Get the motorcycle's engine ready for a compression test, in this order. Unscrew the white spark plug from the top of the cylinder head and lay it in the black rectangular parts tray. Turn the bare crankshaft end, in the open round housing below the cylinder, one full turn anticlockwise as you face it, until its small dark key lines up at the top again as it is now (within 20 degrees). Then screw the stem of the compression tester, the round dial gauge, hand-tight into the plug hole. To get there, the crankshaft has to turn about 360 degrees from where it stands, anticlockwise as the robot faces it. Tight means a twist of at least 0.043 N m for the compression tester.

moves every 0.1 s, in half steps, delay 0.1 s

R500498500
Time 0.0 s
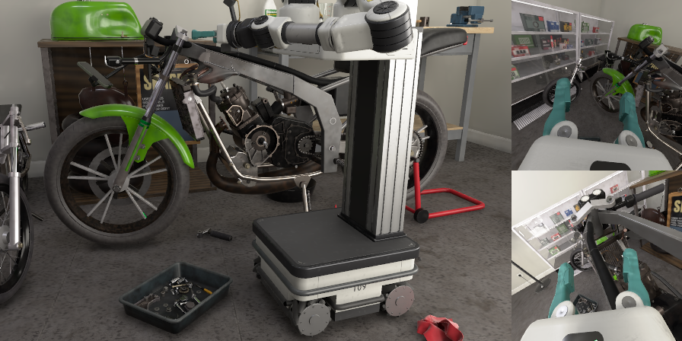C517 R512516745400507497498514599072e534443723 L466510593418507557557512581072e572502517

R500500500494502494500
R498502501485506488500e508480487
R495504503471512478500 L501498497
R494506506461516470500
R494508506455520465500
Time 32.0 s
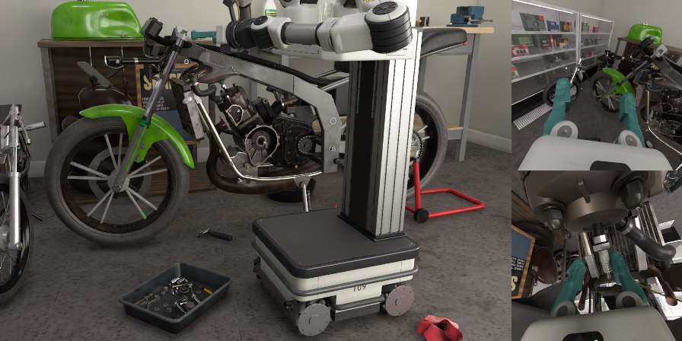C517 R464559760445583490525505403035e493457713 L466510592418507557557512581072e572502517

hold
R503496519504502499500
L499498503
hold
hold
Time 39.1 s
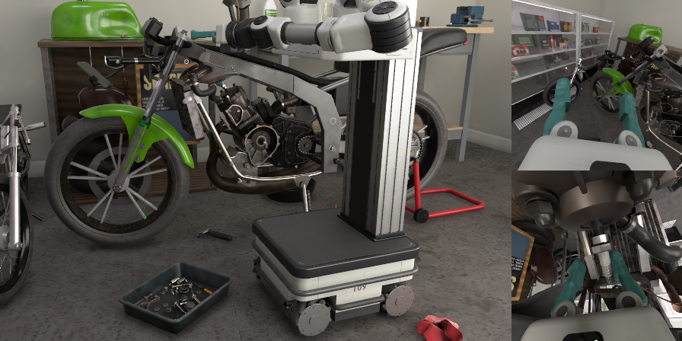C517 R462560760445583491525506403035e494457713 L466510592418507557557512581072e572502517

hold
hold
R513488520503500498507 L504498502
R512488518 L503498501
hold
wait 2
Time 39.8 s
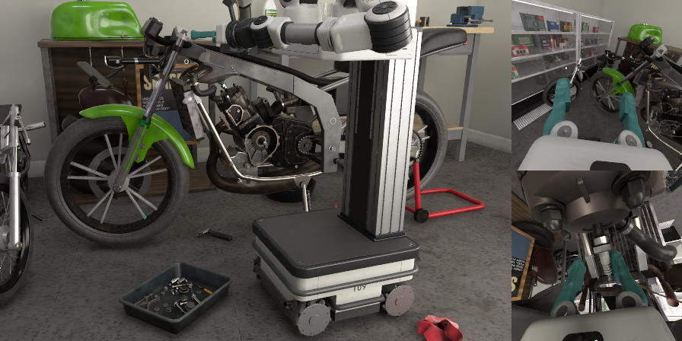C517 R463559760445583490525505403035e494457713 L466510592418507557557512581072e572502517

R513488520
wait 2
R515492497498490497500
R519496474492480495500 L504498502
R524496456488472493500
R519498449487472494500
R504502459490482495500
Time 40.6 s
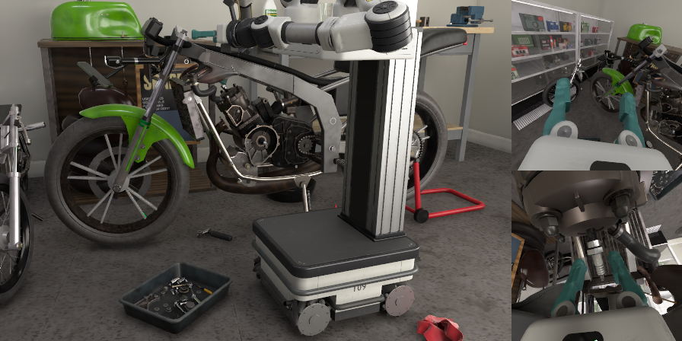C517 R466559756449584481535500406032e494457713 L466509593418507557558512581072e572502517

R490508471
R480516470
R476518468497496499500
R479516471
R480516473
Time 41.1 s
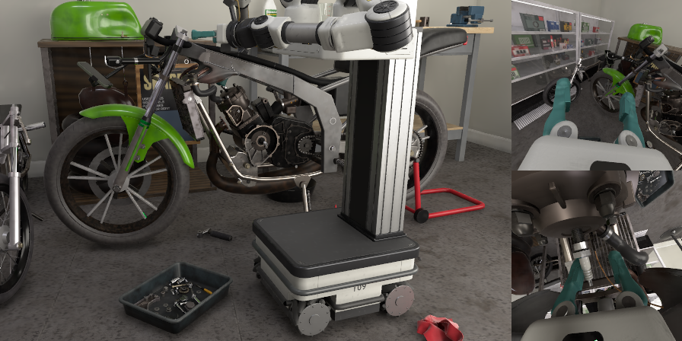C517 R464560752452584475542497409034e492458712 L466510593418507557557512581072e572502517

R485514474
R494510480
hold
R501504483
hold
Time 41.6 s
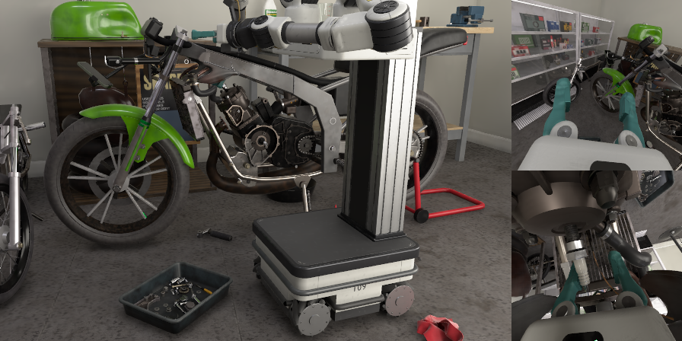C517 R462562750452584474543496410034e491459711 L466510593418507557557512581072e572502517

R499504484
R495504496501506502500
R487504520507516503500
R490504533510520505500
R505504530509516503500
R522506519507512503500
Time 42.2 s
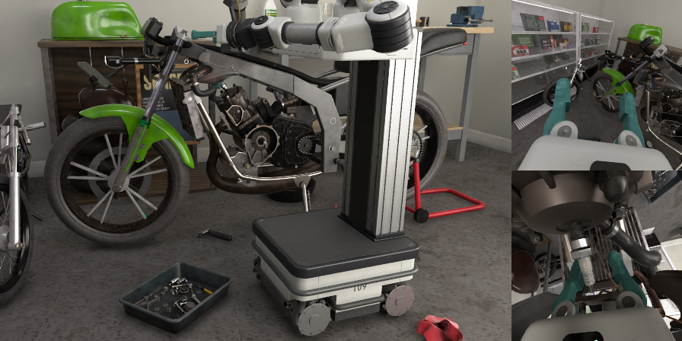C517 R460563753449584481536500407032e491460711 L466510592418507557557512581072e572502517

R527506511504510502500 L502498499
R525504510504508502500
R524504508504506502500
R519504507504506502500
hold
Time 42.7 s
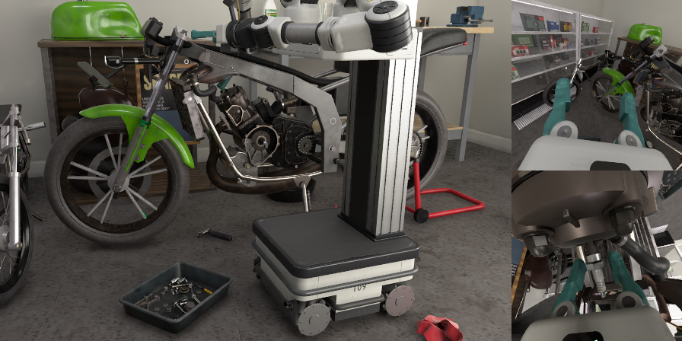C517 R465565757447584488528504404032e493460713 L466510593418507557557512581072e572502517

hold
L502500499
R502496499500500500468
hold
L502498499
hold
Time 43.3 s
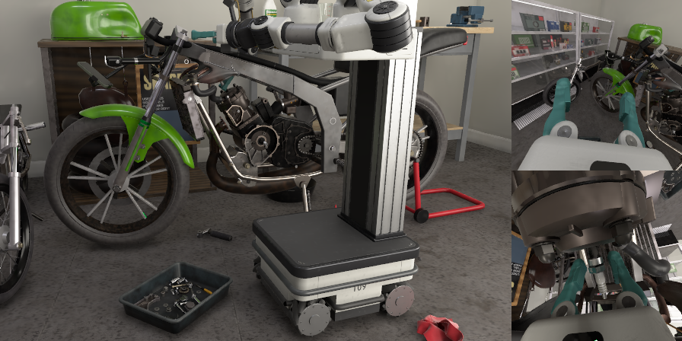C517 R467565757446584490527505404032e494460714 L466510593418507557557512581072e572502517

hold
hold
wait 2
R500498500499494498500
R502498499493486497500
R501496497488478496500
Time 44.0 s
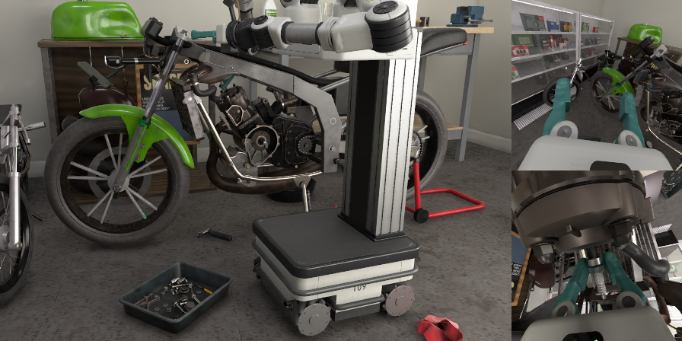C517 R467565757446584489527505404019e493460714 L466510593418507557557512581072e572502517

R501496497485472495500
R501496497484470494500
R499494498484470494500
R498492497488476496500
R498490497493486497500
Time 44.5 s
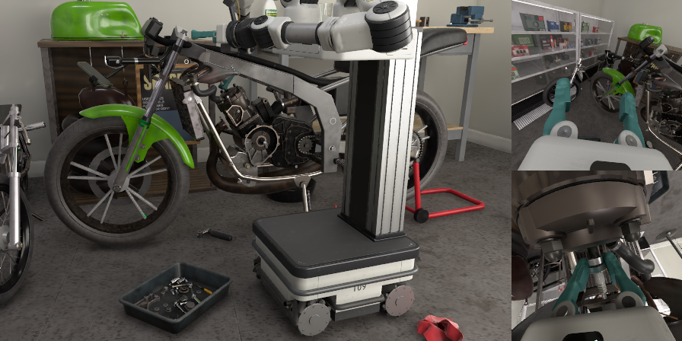C517 R467565757454583469546493412019e494467716 L466510593418507557557512581072e572502517

hold
R497488499
hold
hold
hold
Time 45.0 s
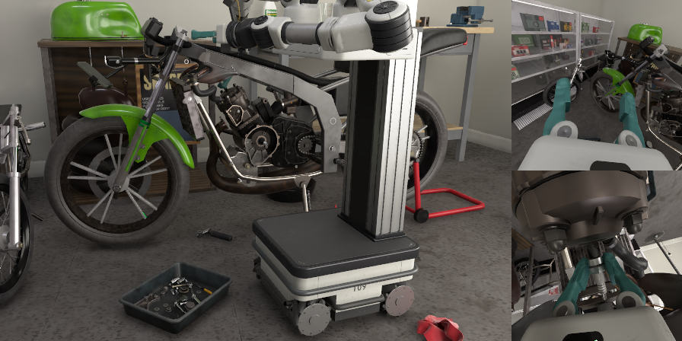C517 R466564756458583464551489415016e494469716 L466510593418507557557512581072e572502517

hold
hold
hold
R504496499
hold
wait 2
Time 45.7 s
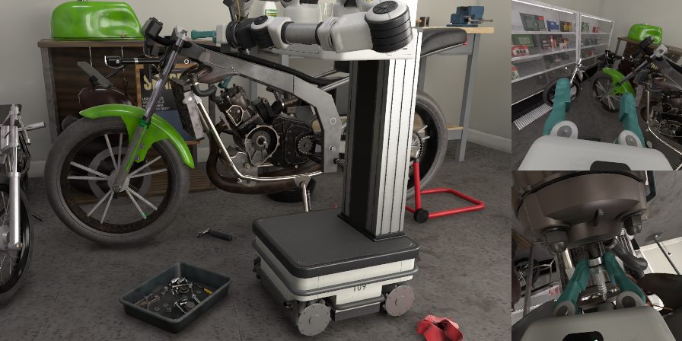C517 R466564756457583464551489415016e494469716 L466510593418507557557512581072e572502517

R497474499504506502500e502470496 L505498475500494500500
R496450501507510503500 L507498448500486500500
R500430500507514503500 L512498416500476500500
R508422502507512500500 L513500399500472500500
R519410504507510500500 L513500389500468500500
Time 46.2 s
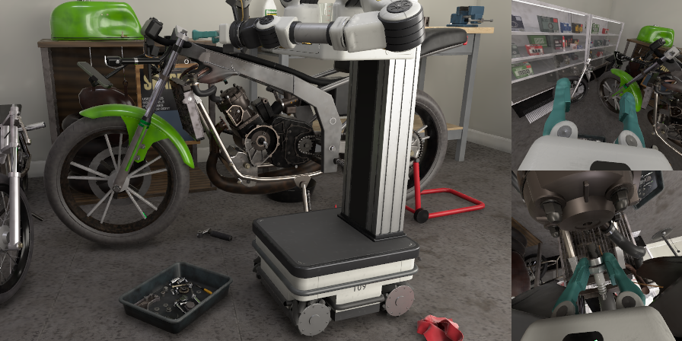C517 R466554757454584470545493411016e494460714 L467510582412507548548512587072e579502518

R531398504508508497500 L514500383500466500500
R540388503507506496500 L520498381501466502500
R544384498506506494500 L526498383501466502500
R546386482507510493500 L532500384500464500500
R544394462512516492500e537400421 L537500388500464500500
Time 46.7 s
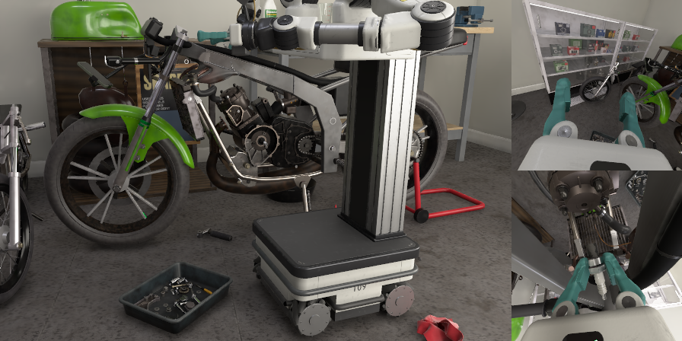C517 R475527756455587481538499407016e497436702 L472510551402507519520512597072e599502525

R540404440517522489500e551394400 L544500388500466500500
R535418422520524490500 L550500391500466500500
R525436403519518492500 L555500395500466500500
R514458393518506495500 L558500398500466500500
R492492396515482497500 L557498405500468500500
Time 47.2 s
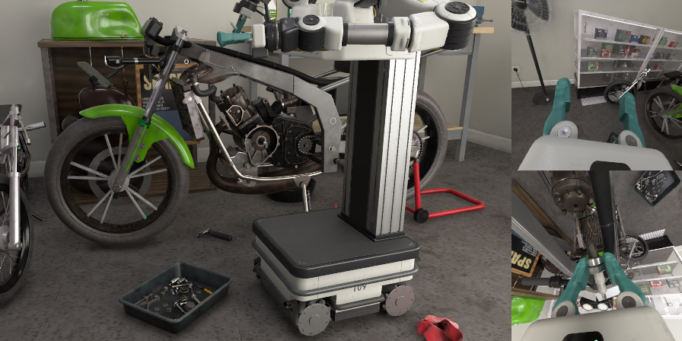C517 R482510739458591501523511403016e511416680 L482510528400507494495512599072e611502534

R471520404513460501500 L553498413500470500500
R458538418509448503500 L538498434500476500500
R457542423508444505500 L525500455500484500500e512496514
R458542425508444505500 L514500477500492500500e508492505
R458542425509442506500
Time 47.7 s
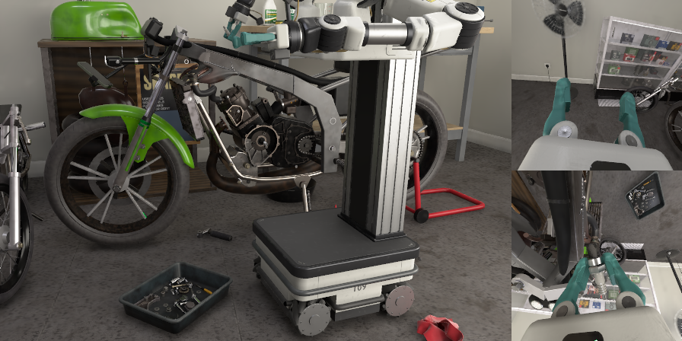C517 R474516718457590495554521419016e521411672 L492510511403507475476512596072e618502542

R460542424509444506500 L501498497
R460542424510444505500
R462538424513444506500
R464538423513444506500
R467534424516446506500
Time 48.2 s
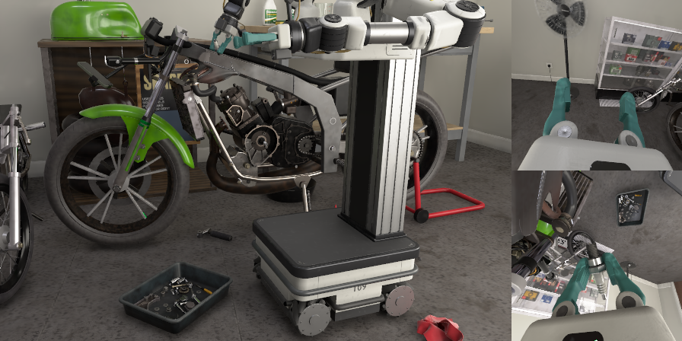C517 R464526700459590483584530454016e511414672 L493510510404507474475512596072e619501542

R469534423516446506500
R471532423519446507500
R471530423522446507500
R474528424522448507500
R477526424524448508500
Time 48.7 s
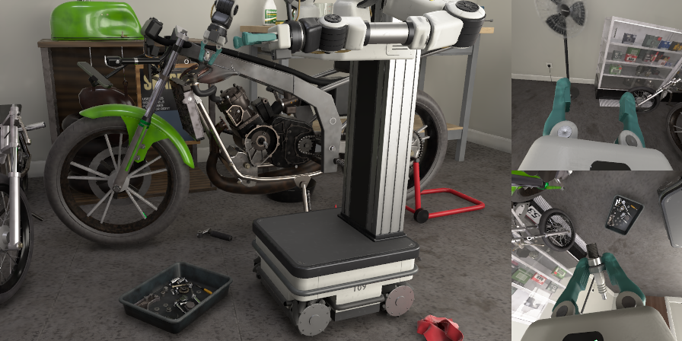C517 R457534681464591480593537500016e504417668 L493510510404507474475512596072e619501542

R480526425525450510500
R480524422525450510500
R483522423525452510500
R483522423525450510500
R483524423525450510500
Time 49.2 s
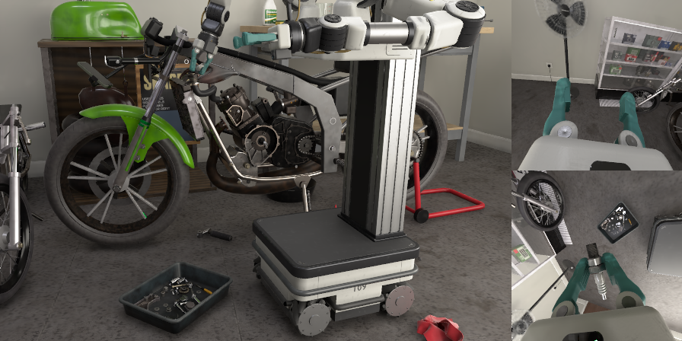C517 R451541662465592485580538546016e499420660 L493510510404507474475512596072e619501542

R482526421524450511500
R482528421524450511500
R485528422522448512500
R485530419520448513500
R485532419519448511500
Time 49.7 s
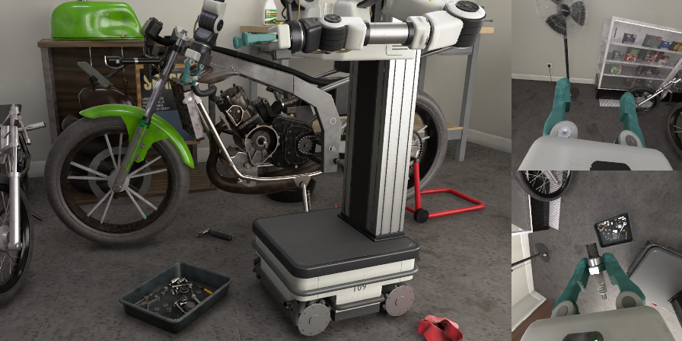C517 R447548643463592488550530581016e495427643 L493510510404507474475512596072e619501542

R485534419519448511500
R487536418517446511500
R489538417515446512500
R489540417514446510500
R490540418514446510500
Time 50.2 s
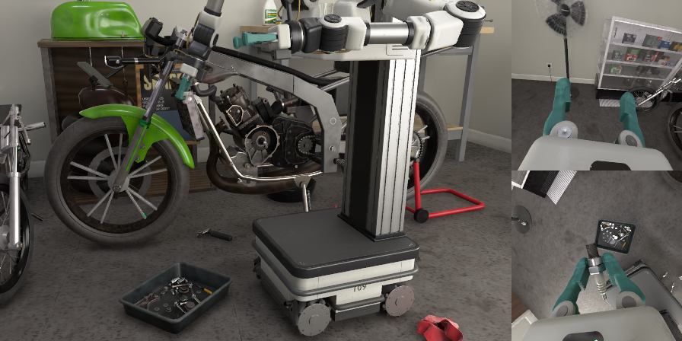C517 R443557622461591485507519598016e497438624 L493510510404507474475512596072e619501542

R490542418512446511500
R490542416512444511500
R490542416511446510500
R492540422511448510500
R492536429510452508500
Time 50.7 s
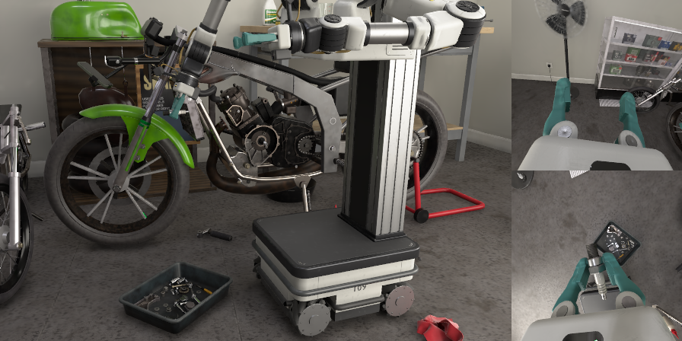C517 R440568602463590478462507592016e499452612 L493510510404507474475512596072e619501542

R493528442509462506500
R495518460505474504500
R497508481502486503500
R498502494
hold
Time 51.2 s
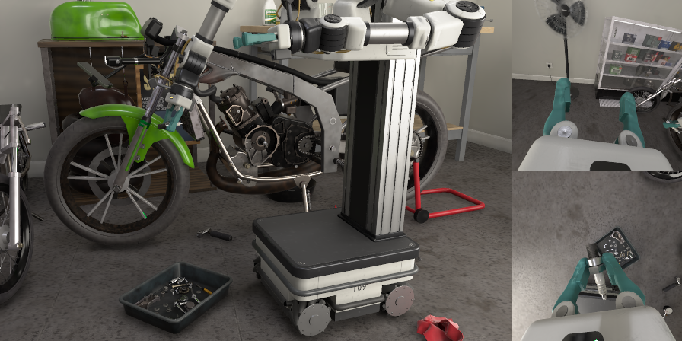C517 R439574591465590474440500580016e498460610 L493510510404507474475512596072e619501542

hold
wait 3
R499498506
hold
hold
hold
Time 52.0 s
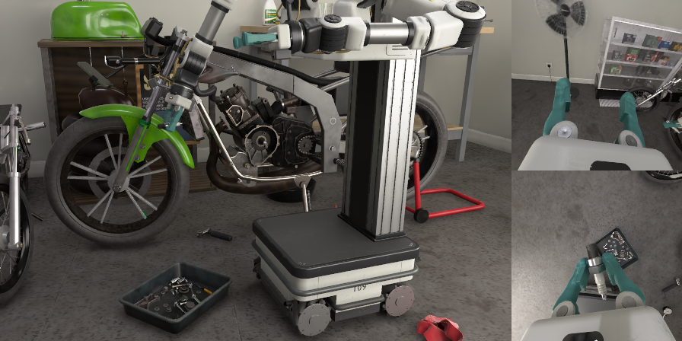C517 R439574591465590474440500580016e498461609 L493510510404507474475512596072e619501542

hold
R501502502 L501500502
R501506502e495506503 L501506502e500510500
R501514502e495514503 L501514502e500518500
R501520502e498522504 L502522503e500524500
R499528503e500530500 L501528504e500530500
R499536503e500538500 L499534503e500538500
